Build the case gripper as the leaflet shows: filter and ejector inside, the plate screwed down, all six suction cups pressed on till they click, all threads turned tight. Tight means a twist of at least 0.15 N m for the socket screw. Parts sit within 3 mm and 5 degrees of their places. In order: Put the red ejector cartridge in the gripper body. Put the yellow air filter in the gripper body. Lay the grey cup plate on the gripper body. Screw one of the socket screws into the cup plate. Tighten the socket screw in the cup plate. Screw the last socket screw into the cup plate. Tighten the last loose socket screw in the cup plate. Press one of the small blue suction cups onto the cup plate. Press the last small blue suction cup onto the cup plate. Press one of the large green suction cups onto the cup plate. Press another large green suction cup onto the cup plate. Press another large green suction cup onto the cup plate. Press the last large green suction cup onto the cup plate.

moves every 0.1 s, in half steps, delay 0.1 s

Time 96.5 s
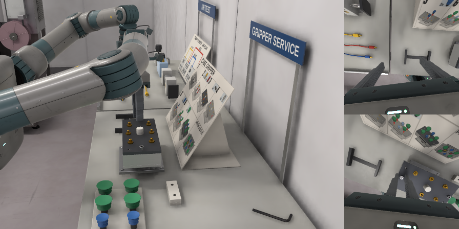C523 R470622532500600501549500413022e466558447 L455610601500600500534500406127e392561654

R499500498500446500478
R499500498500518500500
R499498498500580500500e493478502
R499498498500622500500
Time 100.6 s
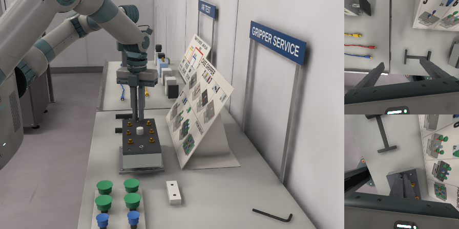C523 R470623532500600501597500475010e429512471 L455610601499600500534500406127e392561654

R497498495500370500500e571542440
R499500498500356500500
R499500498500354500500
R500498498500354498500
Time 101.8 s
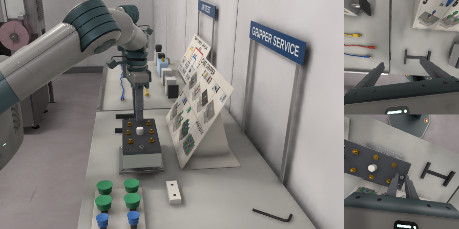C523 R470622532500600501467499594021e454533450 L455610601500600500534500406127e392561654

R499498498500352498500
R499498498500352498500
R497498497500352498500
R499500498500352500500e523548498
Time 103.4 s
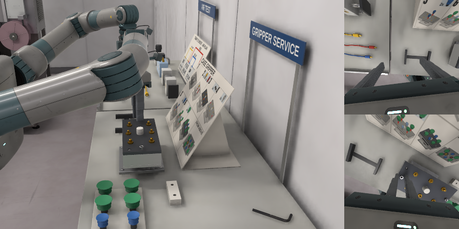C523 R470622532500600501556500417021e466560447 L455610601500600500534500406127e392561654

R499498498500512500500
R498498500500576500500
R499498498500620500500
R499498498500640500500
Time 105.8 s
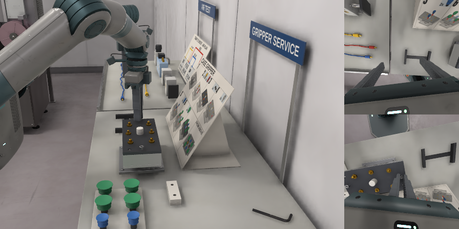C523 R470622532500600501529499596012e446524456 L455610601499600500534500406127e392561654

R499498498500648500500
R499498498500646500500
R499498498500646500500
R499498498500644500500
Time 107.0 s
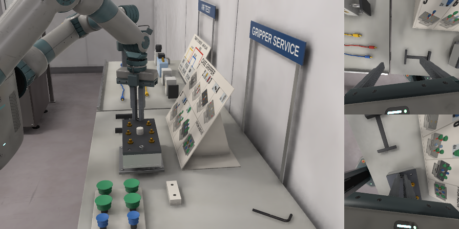C523 R470623532500600500597500474012e428512471 L455610601499600500534500406127e392561654

R497498497500368500500e575542439
R499500498500356500500
R500498498500354500500
R500498498500352498500
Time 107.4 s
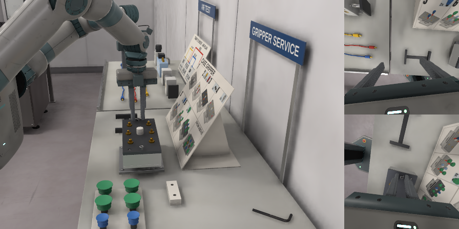C523 R470623532500600500594500534022e437516463 L455610601500600500534500406127e392561654

R499498498500352498500
R497498497500352498500
R499498498500354500500
R499498498500354500500
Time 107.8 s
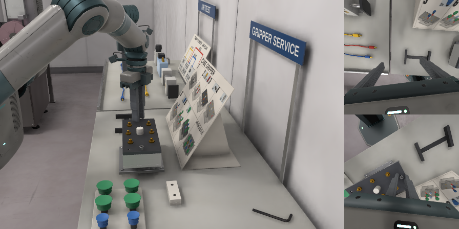C523 R470622532500600500547499588022e447524455 L455610601500600500534500406127e392561654

R499498498500352500500
R499498498500352498500
R499498498500352498500
R499498498500352498500e532554487
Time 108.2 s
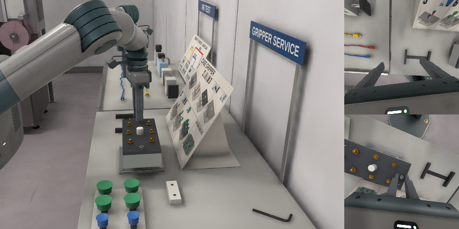C523 R470622532500600501457499590022e454534450 L455610601500600500534500406127e392561654

R497500497500352500500
R496500499500352500500
R496500499500352500500
R499498498500352498500e521546497
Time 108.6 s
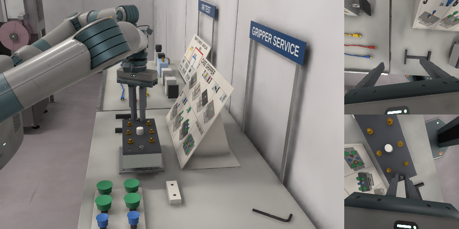C523 R470623532500600501404500528022e459542448 L455610601500600500534500406127e392561654

R499498498500352498500
R499498498500352498500
R499498498499352498500
R499498498499352498500
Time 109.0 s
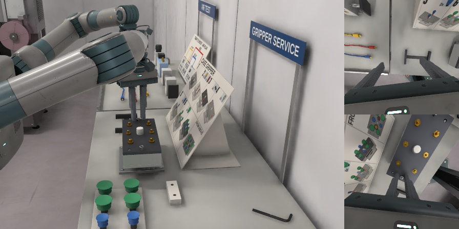C523 R470622532500600501410501457022e463550447 L455610601499600500534500406127e392561654

R498498500499352498500e515540508
R496498499498360500500
R497500497500398500500
R497500497500452500478
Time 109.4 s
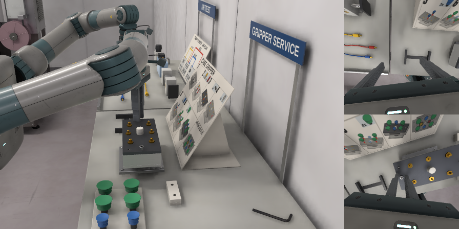C523 R470622532501600501481501402022e465556447 L455610601500600500534500406127e392561654

R499500498500526500500
R499498498500586500500e492478506
R499498498500626500500
R499498498500642500500
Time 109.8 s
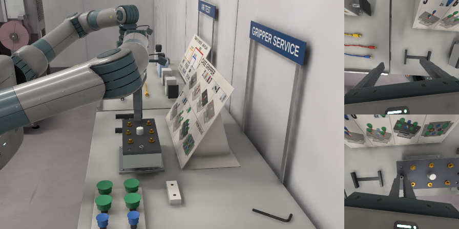C523 R470623532500600501485501401011e466557447 L455610601499600500534500406127e392561654

R499498498500648500500e484460504
R499498498502648500500
R499498498502648500500
R499498498502648500500e480456507
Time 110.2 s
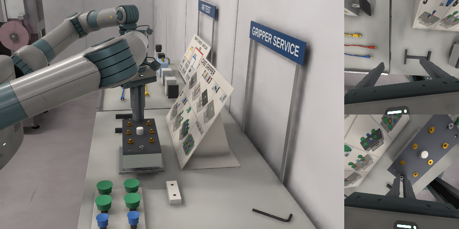C523 R470623532500600500425500434010e463550447 L455610601499600500534500406127e392561654

R499498498500648500500
R499498498500648500500
R499498498500648500500
R499498498500648500500
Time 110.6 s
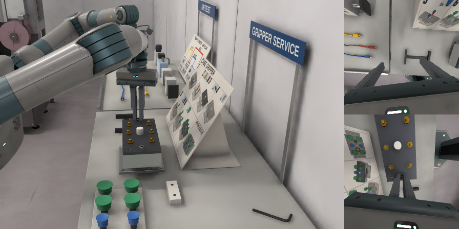C523 R470623532500600501402500522010e460543448 L455610601499600500534500406127e392561654

R499498498500648500500e471452517
R499498498500648500500
R499498498500648500500
R499498498500648500500
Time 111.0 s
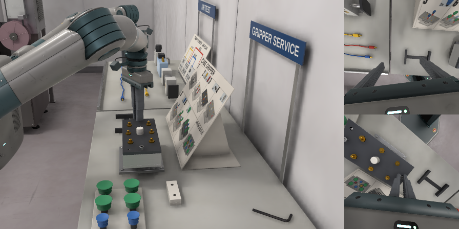C523 R470623532500600501451499587010e455535450 L455610601499600500534500406127e392561654

R499498498500648500500e457448530
R499498498500648500500
R499498498500648500500
R499498498500650500500
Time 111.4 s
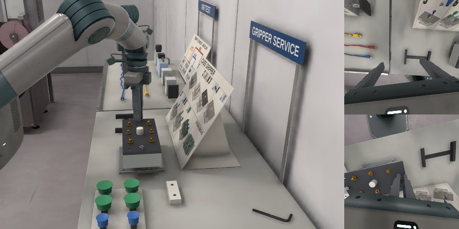C523 R470623532500600501522499598010e449526454 L455610601499600500534500406127e392561654

R499498498500650500500
R499498498500650500500
R499496498500650500500
R499496498500642500500
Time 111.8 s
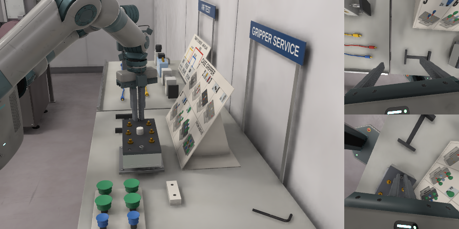C523 R470623532500600501592499540012e440518461 L455610601499600500534500406127e392561654

R499496498502602500500
R499496498502558500500
hold
hold
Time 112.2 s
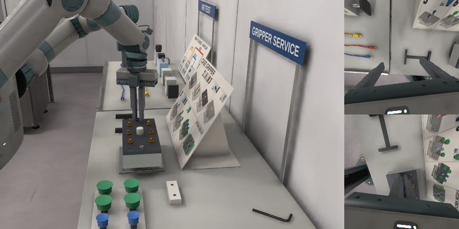C523 R470623532500600501598500478012e433513467 L455610601499600500534500406127e392561654

hold
hold
R499496496500500500513
hold
hold
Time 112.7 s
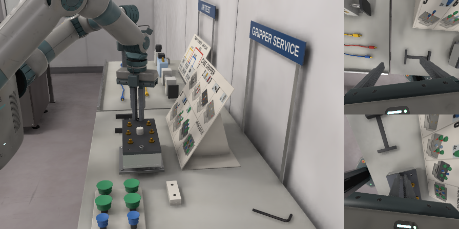C523 R470623532500600501597500475012e433513467 L455610601499600500534500406127e392561654

hold
R496490499
R496476499
R498460485500478500500
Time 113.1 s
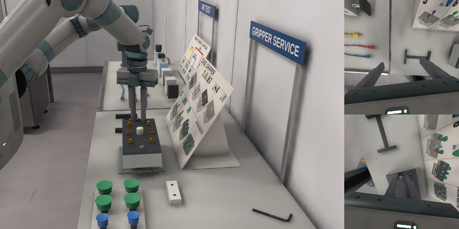C523 R470622532500600501597500475025e432513467 L455610601500600500534500406127e392561654

R499454463500438498500
R502458435500398498503
R503470414500374498500
R505482400498366500500
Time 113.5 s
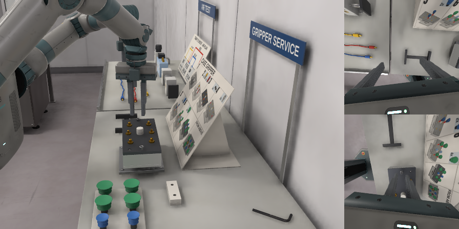C523 R470617529500600501600500493026e434512459 L455610601500600500534500406127e392561654

R504490394498364500500
R503496391498364500505
R501498389500364498500e538544367
R502498387500364498500
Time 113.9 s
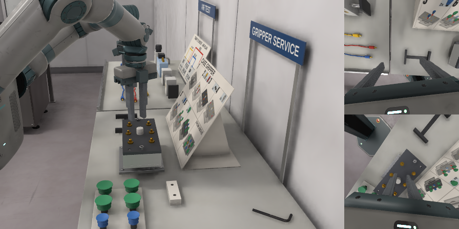C523 R471614512500600501571499570033e441516437 L455610601499600500534500406127e392561654

R504498387500364498500
R504498387498364500503
R504500387498364500500e514564380
R504500387498366500500e507564384
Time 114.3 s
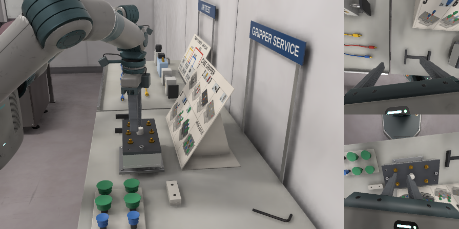C523 R472614496501600502512498599036e445524414 L455610601500600500534500406127e392561654

R504500387498366500500e500564386
R502504387500364500505e495568389
R502508387500364500500
R503512389500364500500
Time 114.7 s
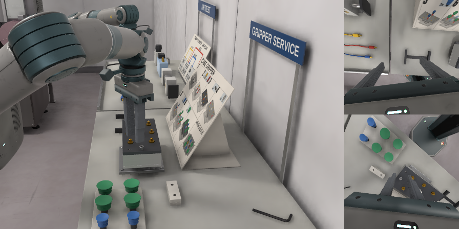C523 R473614476500600501432499574041e446534395 L455610601500600500534500406127e392561654

R503514389498364500500e481570404
R503516391499364498504e475568411
R503518391499366498500e470564416
R502518393498368500500e467564419
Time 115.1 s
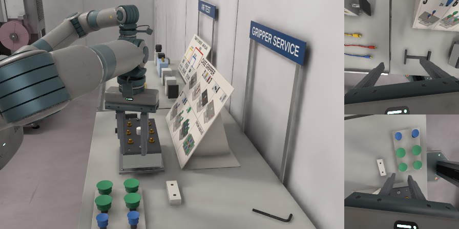C523 R474616458500600501400500506045e442546378 L455610601499600500534500406127e392561654

R502518393498370500500e463562425
R504520396498370500504e460560428
R503522398498370500500e459558434
R503524400498370500500e457554440
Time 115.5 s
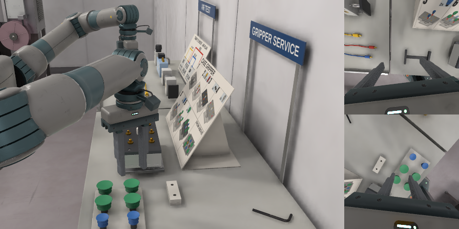C523 R475620441500600501422501437049e436556364 L455610601500600500534500406127e392561654

R503528408498370500500e460552447
R502532420498380500500e464544456
R500538442498416500500e477540469
R501540465498454500500e486530480
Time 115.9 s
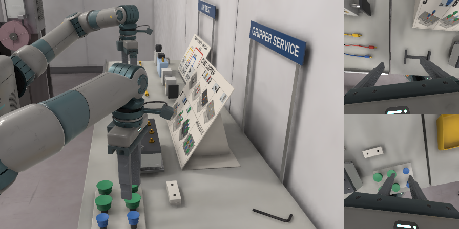C523 R475624425500600501484501401049e428565355 L455610601500600500534500406127e392561654

R500530484
R500516494
hold
hold
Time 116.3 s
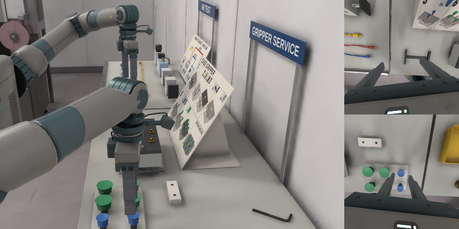C523 R476630421500600500504500400049e426569352 L455610601499600500534500406127e392561654

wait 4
R498498501
hold
hold
hold
